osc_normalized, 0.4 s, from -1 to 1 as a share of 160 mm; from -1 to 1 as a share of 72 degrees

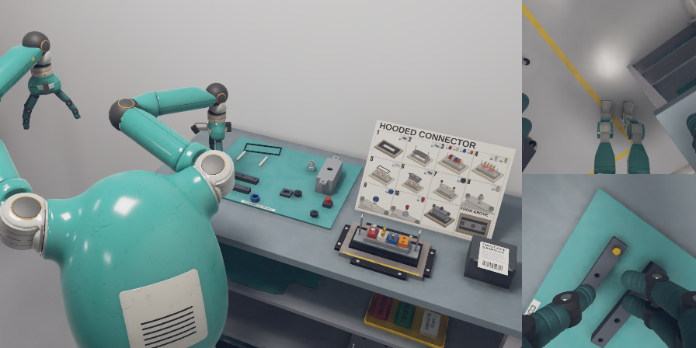R 383 -377 107, -1 0 -100, 97 -24 -1, 21, tips 0 -20 145, 12 18 146, -12 18 147. L 552 98 274, 0 0 -100, 0 -100 0, 126, tips 0 75 145, 12 -74 147, -12 -74 147. Base. Camera -999 208 1031, 73 -40 -55, -46 -89 4

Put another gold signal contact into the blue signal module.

[0.074, 0.064, -0.143, -0.002, 0.000, 0.008, 0.66, 0.000, 0.000, 0.000, 0.000, 0.000, 0.000, 0.000, 0.000, 0.000, 0.000, 0.000, 0.000, 0.000, 0.000, 0.000, -1.00, 0.000, 0.000, 0.000, 0.000, 0.000, 0.000, 0.000, 0.000, 0.000, 0.000, 0.000, 0.000]
